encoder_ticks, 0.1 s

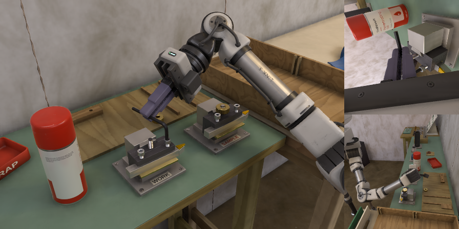R joints 72 58 -55 94 -64 101 -152, 695 -120 917, 5 87 -49, -1 -49 -87, 5. Torso joints 556. Base. Camera 291 246 1267, 57 -61 -55, -74 -67 -2
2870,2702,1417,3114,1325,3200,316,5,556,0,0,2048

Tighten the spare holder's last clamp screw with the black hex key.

2887,2690,1416,3133,1309,3181,334,0,556,0,0,2048
